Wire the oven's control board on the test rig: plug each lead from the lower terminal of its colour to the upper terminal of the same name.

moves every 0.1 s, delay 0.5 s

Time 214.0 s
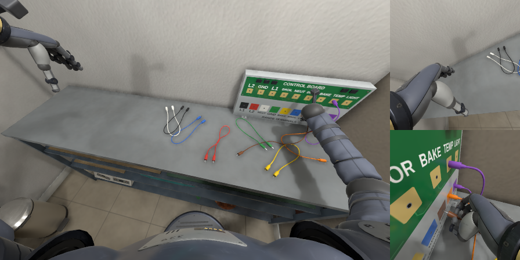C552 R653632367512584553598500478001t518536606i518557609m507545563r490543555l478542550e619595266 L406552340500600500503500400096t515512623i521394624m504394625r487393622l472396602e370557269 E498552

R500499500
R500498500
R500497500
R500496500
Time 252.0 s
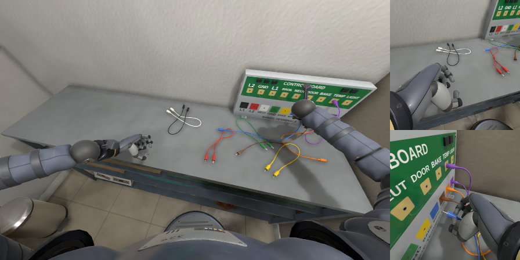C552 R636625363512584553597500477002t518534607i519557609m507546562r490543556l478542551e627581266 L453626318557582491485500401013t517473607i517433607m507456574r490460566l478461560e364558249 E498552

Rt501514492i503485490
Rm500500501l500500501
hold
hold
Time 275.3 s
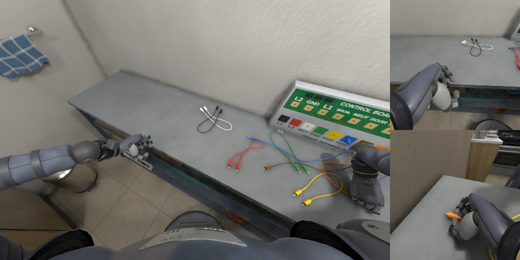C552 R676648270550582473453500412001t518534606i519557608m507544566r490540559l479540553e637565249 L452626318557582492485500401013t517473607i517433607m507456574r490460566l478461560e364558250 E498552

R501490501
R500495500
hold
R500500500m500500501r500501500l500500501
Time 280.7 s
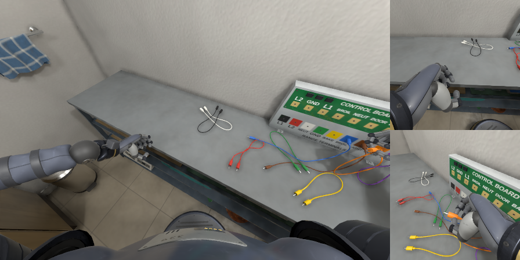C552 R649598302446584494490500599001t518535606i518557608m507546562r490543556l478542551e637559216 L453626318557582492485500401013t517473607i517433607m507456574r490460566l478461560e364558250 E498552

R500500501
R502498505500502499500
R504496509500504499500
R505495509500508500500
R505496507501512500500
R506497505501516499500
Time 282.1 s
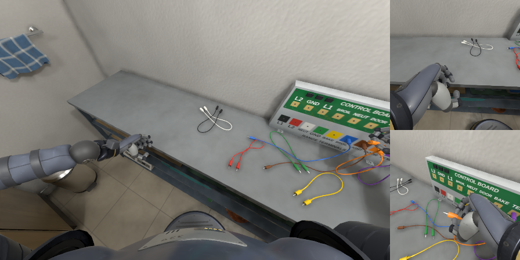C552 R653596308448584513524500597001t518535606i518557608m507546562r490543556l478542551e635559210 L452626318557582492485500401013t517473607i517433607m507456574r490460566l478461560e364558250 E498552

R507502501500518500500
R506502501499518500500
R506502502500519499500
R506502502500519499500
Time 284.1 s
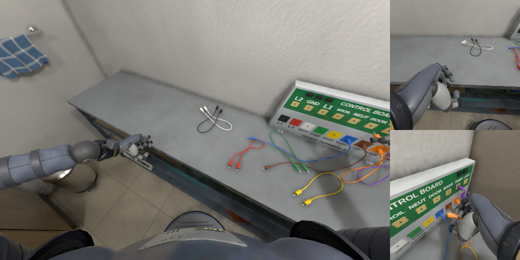C552 R668601314503585552600499496001t518535606i518557608m507546562r490543556l478542551e635551210 L452626318557582492485500401013t517473607i517433607m507456574r490460566l478461560e364558250 E498552

R507505511499514500500
R507505512500509500500
R506505511500503500500
R504503506
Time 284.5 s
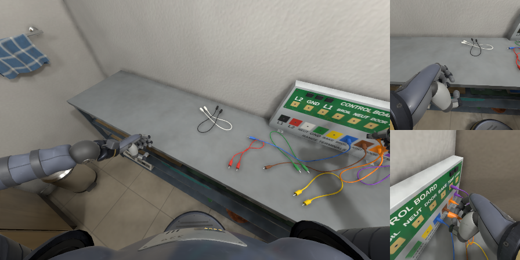C552 R671602317517585549595500468001t518535606i518557608m507546562r490543556l478542551e638551221 L452626318557582492485500401013t517473607i517433607m507456574r490460566l478461560e364558250 E498552

hold
hold
hold
hold
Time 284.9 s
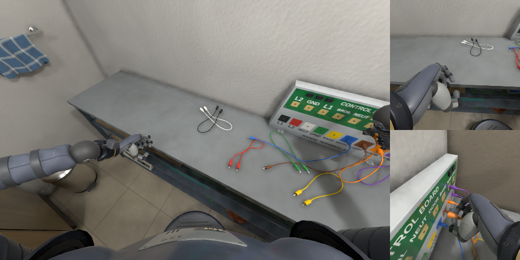C552 R675604322526586544586500450001t518535606i518557608m507546562r490543556l478542551e639551233 L452626318557582491485500401013t517473607i517433607m507456574r490460566l478461560e364558249 E498552

hold
R502500504
R504500508
R504500509
R503500506
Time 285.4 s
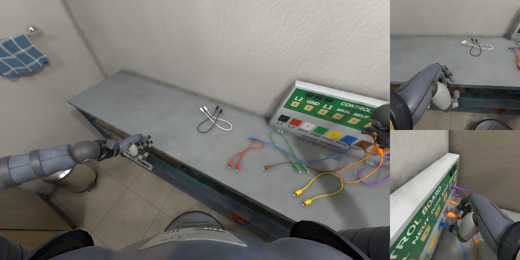C552 R675605323526586544587500450001t518535606i518557608m507546562r490543556l478542551e639551235 L452626318557582492485500401013t517473607i517433607m507456574r490460566l478461560e364558250 E498552

R502500504
R502500502
R501500501
R500500501
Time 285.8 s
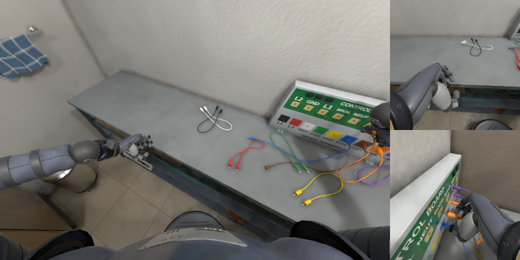C552 R676605325526586544587500450001t518535606i518557608m507546562r490543556l478542551e639551237 L452626318557582492485500401013t517473607i517433607m507456574r490460566l478461560e364558250 E498552

R500500501
hold
hold
hold
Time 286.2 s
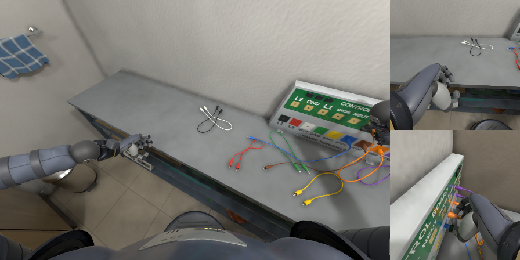C552 R677605327526586544587500450001t518535606i518557608m507546562r490543556l478542551e639551239 L452626318557582492485500401013t517473607i517433607m507456574r490460566l478461560e364558250 E498552

hold
R500498501500501500500t502513493i503487492
R500497502t502512494
R501497503500502500500t502511494i502488493
R502497505t502512494
R502498507500501500500t502513493i501486491
R500499509500501500500t502515491i495484489
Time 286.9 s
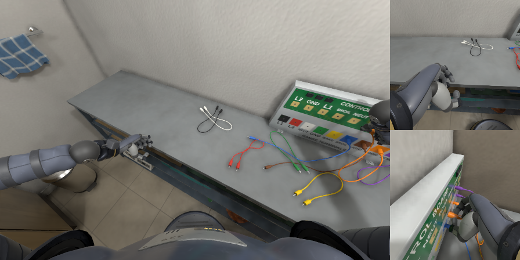C552 R677605327526586544587500450001t518535606i518557608m507546562r490543556l478542551e639551239 L452626318557582492485500401013t517473607i517433607m507456574r490460566l478461560e364558250 E498552

R500499509500502500500t504517490i496483488
R501500508500503500500t504518489i502481486
R502500507t504520488i504479485
R503500508500501500500t505519489
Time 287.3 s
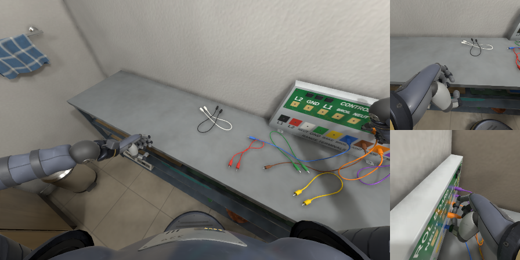C552 R678604327527586543585500448002t518534606i524557610m507546562r490543556l478542551e639551241 L452626318557582492485500401013t517473607i517433607m507456574r490460566l478461560e364558250 E498552

R503501508i504480486
R502501508
hold
hold
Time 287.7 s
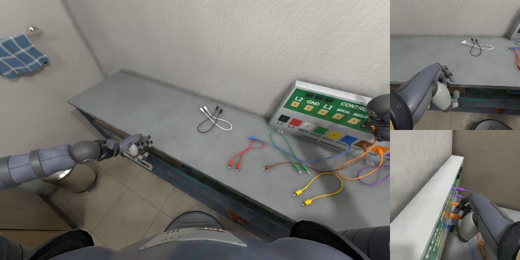C552 R679604330528586542583500445001t515535606i519557609m507546562r490543556l478542551e639552244 L453626318557582492485500401013t517473607i517433607m507456574r490460566l478461560e364558250 E498552

hold
hold
hold
Rt506516491i504482488
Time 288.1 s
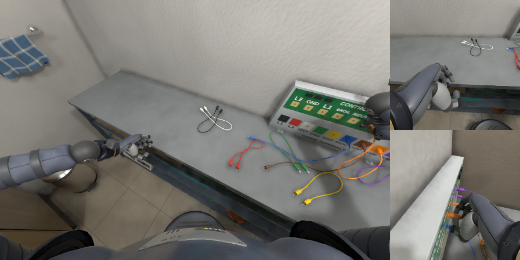C552 R679604331529586542583499444001t514535606i519557609m507546562r490543556l478542551e639552247 L453626318557582492485500401013t517473607i517433607m507456574r490460566l478461560e364558250 E498552

Rt505514493i503484490
Rt505513494i503485491
Rt505512494i503486491
Rt504511495i502487492
R500501503t504508496i502490494
Rt501503499i500496498
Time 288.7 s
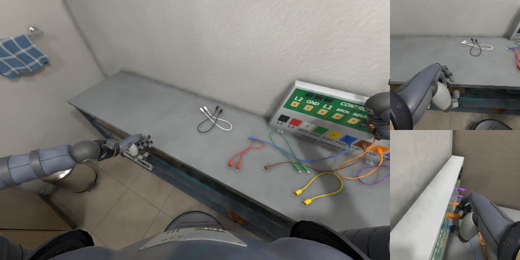C552 R679604331529586542583499444001t514535606i518557609m507546562r490543556l478542551e639552247 L453626318557582492485500401013t517473607i517433607m507456574r490460566l478461560e364558250 E498552

R500500504t499499500i499500500
Rt499498500i499502500
Rt500496501i500503500
Rt500495500i499504499
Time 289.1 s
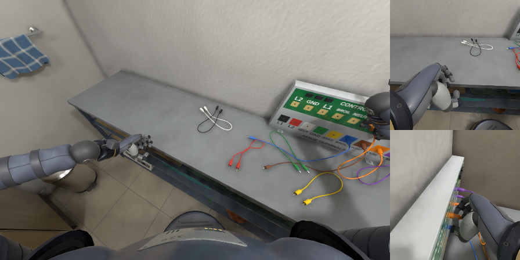C552 R679604331529586542583499444001t514535606i519557609m507546562r490543556l478542551e639552247 L453626318557582492485500401013t517473607i517433607m507456574r490460566l478461560e364558250 E498552

Rt502496500i499506499m500499505r500498504l501498503
Rt503499500i499505499m500499506r500499504l500499503
R499499498t503497500i499504499m500500506r500498507l500499504
R496493491m500500506r500500504
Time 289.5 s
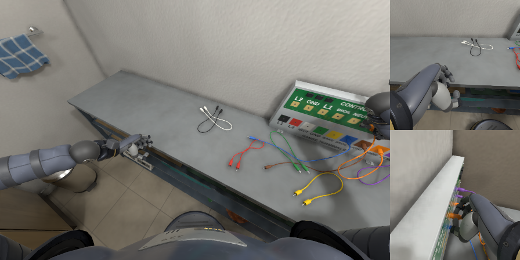C552 R679604331529586542583499444003t514534606i519559609m507546562r490543556l478542551e639552246 L453626318557582492485500401013t517473607i517433607m507456574r490460566l478461560e364558250 E498552

R491486483t501498500m500499505r500500504l501498504
R486478475500498500500m500499504r500500502
R484474471500495500500r500500502l501499503
R487477476501489500500m500500502
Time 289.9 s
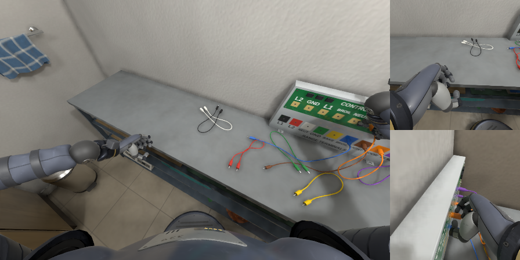C552 R679604332529586542583500444010t515529606i518565608m507545565r490542558l478541552e639552246 L452626318557582492485500401013t517473607i517433607m507456574r490460566l478461560e364558250 E498552

R490483485501484500500r500499501e498505464 Le500499500
R493487491500482500500r500499501l500500501
R494490494500481500500
R493492494500481500500
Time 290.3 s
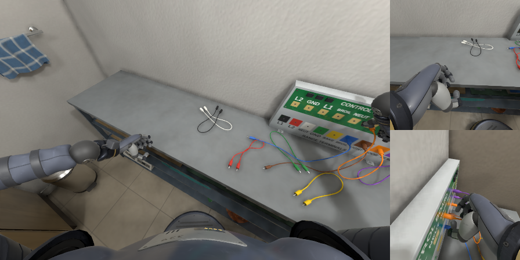C552 R675599325528586542584499445014t517527606i517567608m507544573r490541564l478539558e639551239 L452626318557582491485500401013t517473607i517433607m507456574r490460566l478461560e364558249 E498552

R491492493501481500500
R490493493501482500500
R489495493501482500500
R488497492501481500500
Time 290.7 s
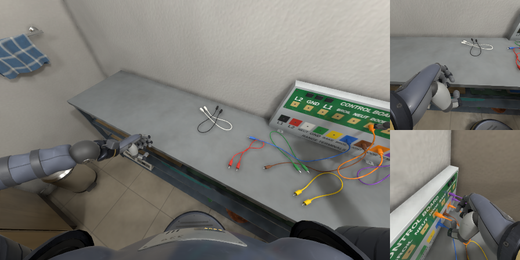C552 R670590318519586548593500463014t517527606i517567608m507544575r490540565l479539559e638552224 L452626318557582492485500401013t517473607i517433607m507456574r490460566l478461560e364558250 E498552

R488498492500481500500e491506476
R487500491500482500500
R486502491501482500500
R485504491501481500500
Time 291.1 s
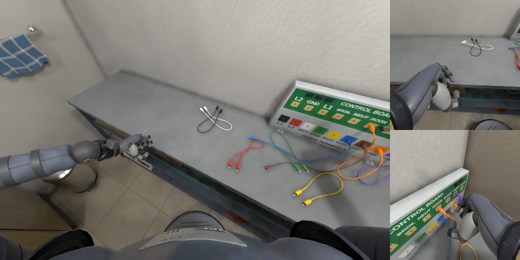C552 R667587316507585552599500487014t517527606i517567608m507544575r490540566l478539560e636553212 L453626318557582492485500401013t517473607i517433607m507456574r490460566l478461560e364558250 E498552

R486506491500481500500
R486507490500481501500
R485509490500482501500e491503484
R485510490501482500500e492504488
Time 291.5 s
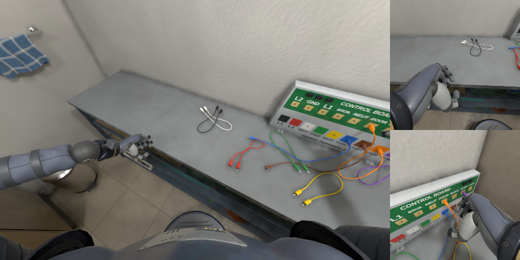C552 R660586312491585552598499518014t517527606i517567608m507544575r490540566l478539560e632555202 L452626318557582491485500401013t517473607i517433607m507456574r490460566l478461560e364558250 E498552

R485512490501481500500e493504490
R486513490500481501500e494505491
R487513490500481501500e495510494
R487514490500481500500
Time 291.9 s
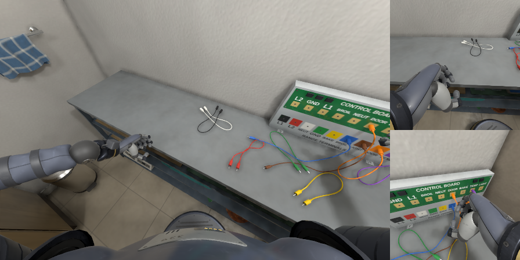C552 R654588308479585549591499541014t517527606i517567608m507544575r490540566l478539560e628555194 L453626318557582492485500401013t517473607i517433607m507456574r490460566l478461560e364558250 E498552

R487516489500481500500
R486517488500481500500
R487517489500482500500
R487517489500482500500
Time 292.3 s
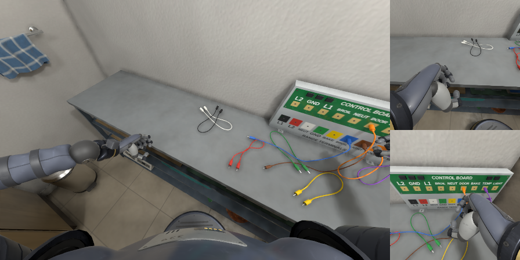C552 R647593303464584540574500567014t517527606i517567608m507544575r490540566l478539560e625557189 L453625318557582492485500401013t517473607i517433607m507456574r490460566l478461560e364558250 E498552

R488518488500481501500
R489518488500481501500
R489518488501481500500
R489519487500481500500
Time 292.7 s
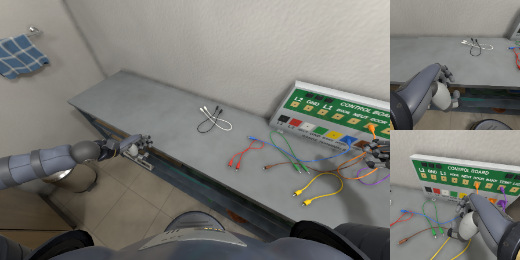C552 R640600298454584529553500585014t517527606i517567608m507544575r490540566l478539560e623562188 L452626318557582491485500401013t517473607i517433607m507456574r490460566l478461560e364558250 E498552

R490519487500481501500
R491519487500481501500e503510509
R492519487500482500500
R492520486499482500500
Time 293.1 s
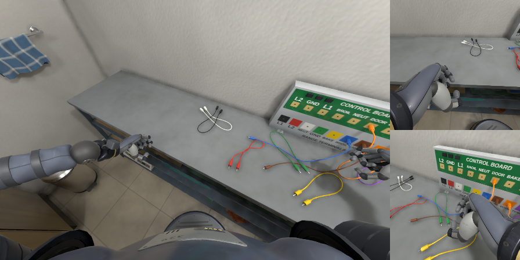C552 R635608293447583516528500596014t517527606i517567608m507544575r490540566l478539560e623568189 L452626318557582492485500401013t517473607i517433607m507456574r490460566l478461560e364558250 E498552

R492521486499481500500
R492523486500482500500
R491525486500484500500
R489527488499490500500
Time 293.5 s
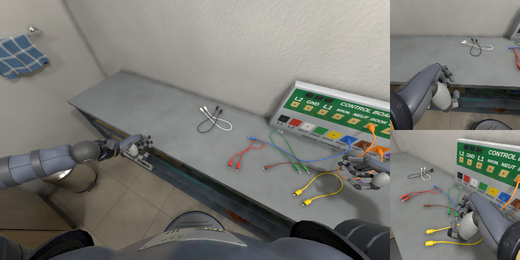C552 R630616287444583501500499600014t517527606i517567608m507544575r490540566l478539560e624572192 L453626318557582492485500401013t517473607i517433607m507456574r490460566l478461560e364558250 E498552

R488526491499495500500
R490520493500498500500
R492513496
R496507498
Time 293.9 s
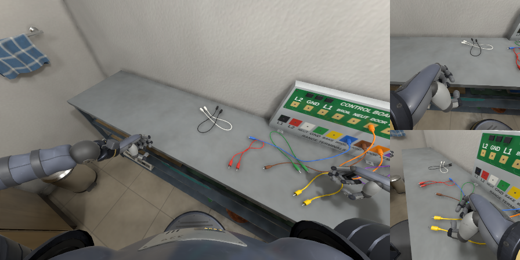C552 R627625280445583486474499596014t517527606i517567608m507544575r490540566l478539560e626573196 L452626318557582492485500401013t517473607i517433607m507456574r490460566l478461560e364558250 E498552

hold
R500500500
hold
hold
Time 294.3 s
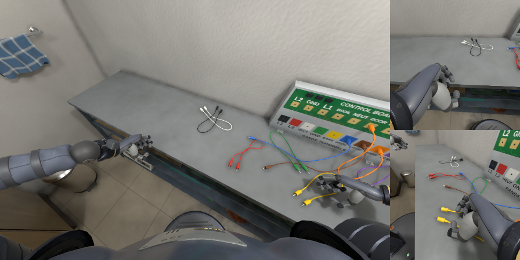C552 R622636275447582479464500593014t517527606i517567608m507544575r490540566l478539560e625575197 L452626318557582492485500401013t517473607i517433607m507456574r490460566l478461560e364558250 E498552

R493507495e496505496
R487515491500499501500e493508493
R485517489e492508492
R486514491
R489512494
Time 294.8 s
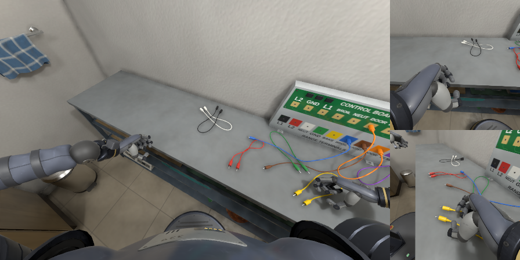C552 R621638275447582479464500593014t517527606i517567608m507544575r490540566l478539560e625576196 L452626318557582492485500401013t517473607i517433607m507456574r490460566l478461560e364558250 E498552

R493510496
R498508497
R501506498
R501505498
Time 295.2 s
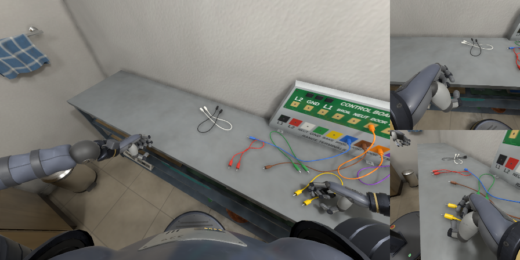C552 R617642272447582479463500593014t517527606i517567608m507544575r490540566l478539560e623578194 L453626318557582492485500401013t517473607i517433607m507456574r490460566l478461560e364558250 E498552

R501504498
R501502498
hold
hold
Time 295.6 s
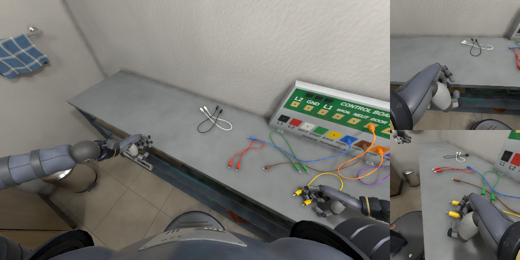C552 R614647270447582479463500593014t517527606i517567608m507544575r490540566l478539560e621580192 L452626318557582492485500401013t517473607i517433607m507456574r490460566l478461560e364558250 E498552

Rt500504500i500496500
Rt501505500i501495500
Rt500504500
Ri500495500
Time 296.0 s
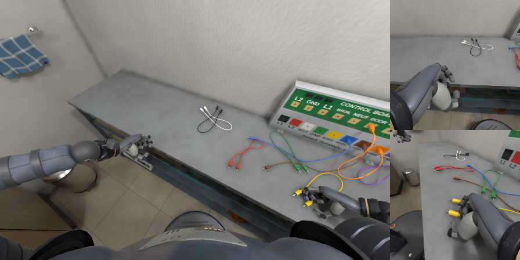C552 R614648269447582479463500593014t517527606i517568608m507544575r490540566l478539560e621580193 L452626318557582492485500401013t517473607i517433607m507456574r490460566l478461560e364558250 E498552

Rt500501500i500495500
Rt500502500i500495500
Rt500503500i500500499
Rt500503500i500501500
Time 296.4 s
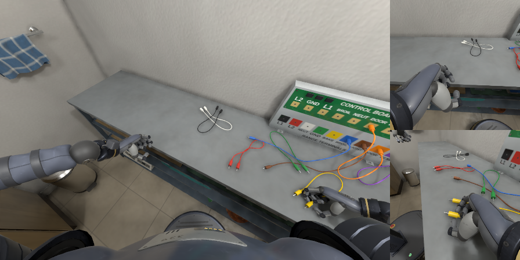C552 R614648269447582479463500593008t518530606i518564608m507544575r490540566l478539560e621580192 L452626318557582492485500401013t517473607i517433607m507456574r490460566l478461560e364558250 E498552

Rt500500499i500498499m500500499
Rt501502498i501494498m500500497r500500498l501501498
Rt501501498i501495498r500500497
Rt500502499m500500497l501500497
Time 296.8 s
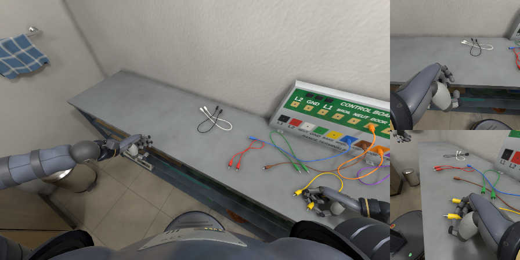C552 R614648269447582479463500593004t517532606i518559608m507544575r490540566l478539560e621580192 L452626318557582492485500401013t517473607i517433607m507456574r490460566l478461560e364558250 E498552

Rt500503499i501496499m500500497r500500497l500500498
Rm500500497r500500497l500500498
Rm500500497l500500498
Rt500504498i501495498m500500497r500501498l500501498
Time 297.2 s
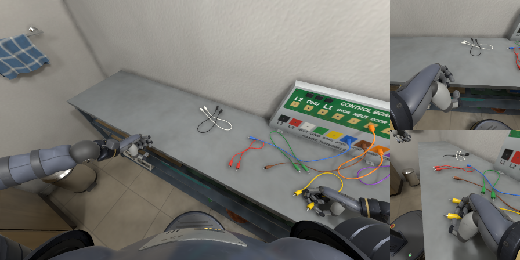C552 R614648269447582479463500593003t518533606i518559607m507544573r490540565l478539559e621580193 L452626318557582492485500401013t517473607i517433607m507456574r490460566l478461560e364558250 E498552

R500498500t500509495i501491495r500501498
R500496500t501514492i502487492m500500497r500501498l500501498
R499492500r500501498l500501498
R499489500i503486492m500501498r500501498l500501498
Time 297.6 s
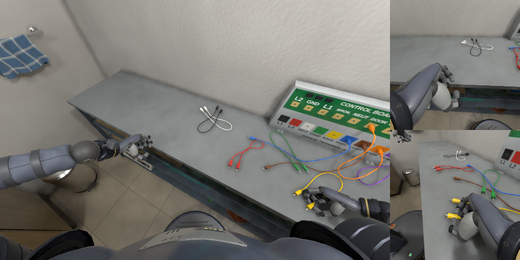C552 R614648269447582479463500593002t518533606i519557608m507544569r490540561l479540556e621580193 L452626318557582492485500401013t517473607i517433607m507456574r490460566l478461560e364558250 E498552

R500486500t501515492m500501498r500501498l500501498
R500484500
R500485500
R500488500
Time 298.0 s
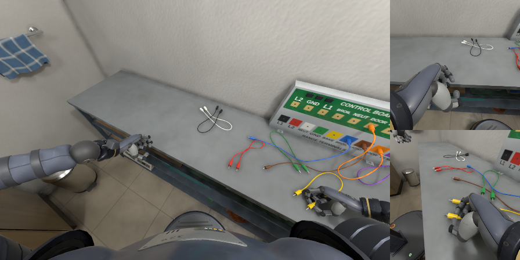C552 R614647269447582479463500593002t518534606i519557608m507544565r490541559l478541553e621580192 L452626318557582492485500401013t517473607i517433607m507456574r490460566l478461560e364558250 E498552

R500493500r500501499
R500497500
R500499500
hold
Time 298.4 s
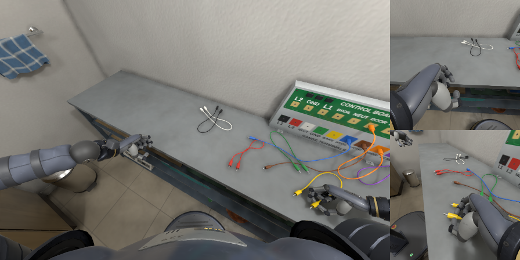C552 R614641269447582479463500593002t519534606i518557608m507545563r490542557l478542551e621577191 L452626318557582492485500401013t517473607i517433607m507456574r490460566l478461560e364558250 E498552

hold
R501493502
R501486506500501500500
R501483514500506500500
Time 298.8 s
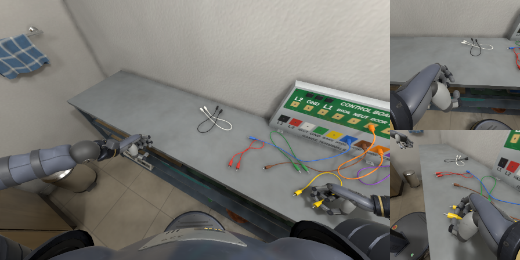C552 R614638269447582479463500593002t519534606i518557608m507545563r490543556l478542551e621576190 L452626318557582492485500401013t517473607i517433607m507456574r490460566l478461560e364558250 E498552

R500482520500511500500
R500484523500515500500e499500499
R499486524500517500500e497502497
R500487525500519500500
R501488524500519500500
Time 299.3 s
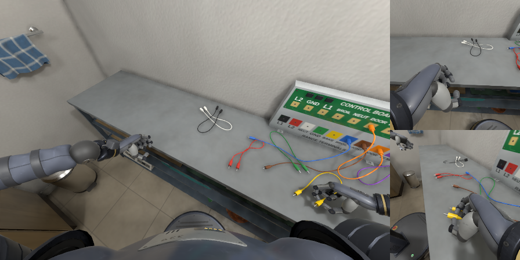C552 R614636270446582479463500593002t519534606i518557608m507545563r490543556l478542551e621575190 L452626318557582492485500401013t517473607i517433607m507456574r490460566l478461560e364558250 E498552

R502488523500519500500
R503489523500519500500
R504489523500519500500
R505489522500520500500
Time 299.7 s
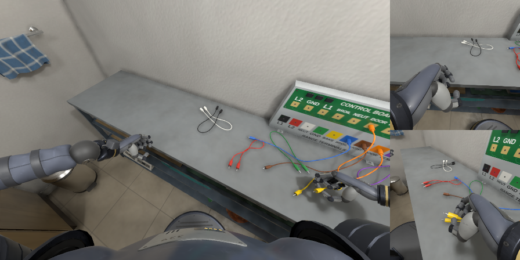C552 R614629280443582490483500599002t519534606i518557608m507545563r490543556l478542551e621574189 L452626318557582492485500401013t517473607i517433607m507456574r490460566l478461560e364558250 E498552

R506489520500520500500
R506490520500519500500e507483504
R507490520500519500500t500514492i503485490e508483506
R508490519500519500500e508484508
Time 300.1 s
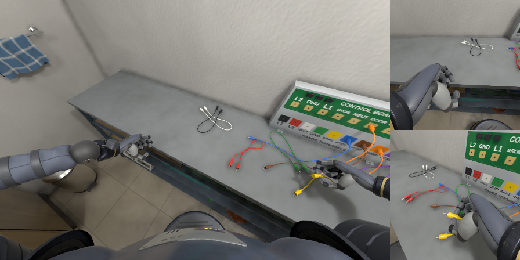C552 R615624291443582506511500599002t519534606i518557608m507545563r490543556l478542551e622571189 L452626318557582492485500401013t517473607i517433607m507456574r490460566l478461560e364558250 E498552

R507490517500519500500e505494506
R507490517501520500500
R509491516501520500500
R511491515500520500500
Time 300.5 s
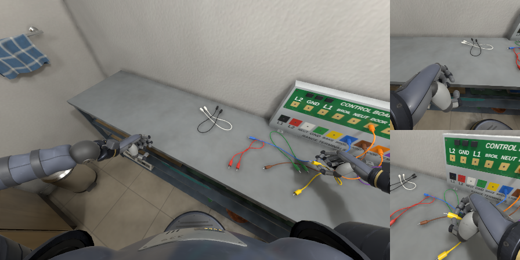C552 R618619301447582522539501592002t519534606i518557608m507545563r490543556l478542551e624564190 L452626318557582492485500401013t517473607i517433607m507456574r490460566l478461560e364558250 E498552

R511491513500520500500
R511492513500520500500
R510492512500519500500
R510492511500519500500e506512518
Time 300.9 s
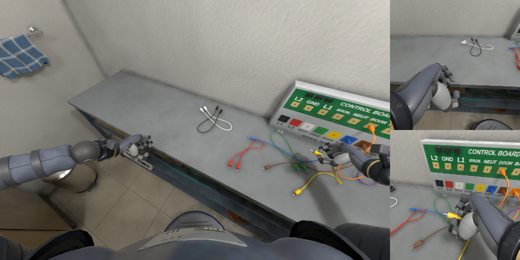C552 R621616308454582534560501580002t518534607i519557608m507545563r490543556l478542551e627562193 L452626318557582492485500401013t517473607i517433607m507456574r490460566l478461560e364558250 E498552

R510493509500519500500e506509520
R509493508500519500500e508503522
R509494507500519500500e509499523
R510494506500520500500e512489524
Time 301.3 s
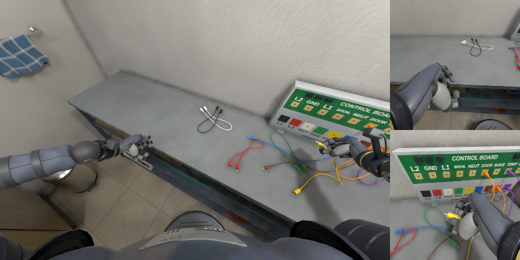C552 R626612315467582547582500557002t518534607i519557608m507545563r490543556l478542551e628570198 L452626318557582492485500401013t517473607i517433607m507456574r490460566l478461560e364558250 E498552

R510495505500520500500e514477527
R509496504499519500500e514473527
R508496503499519500500e511477529
R508497502500519500500e509478528
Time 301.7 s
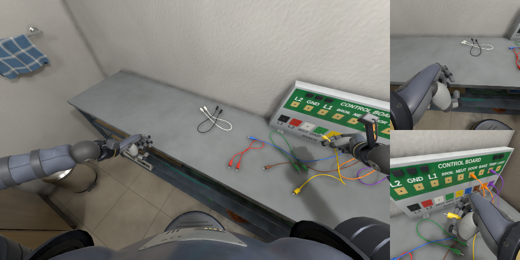C552 R630609319480582554594500535002t518534607i519557608m507545563r490543556l478542551e630573206 L452626318557582492485500401013t517473607i517433607m507456574r490460566l478461560e364558250 E498552

R507498501500519500500
R507499500500519500500
R507499499500519500500t501517490i503483488
R508501499499519500500t500514492i502485490m500500499
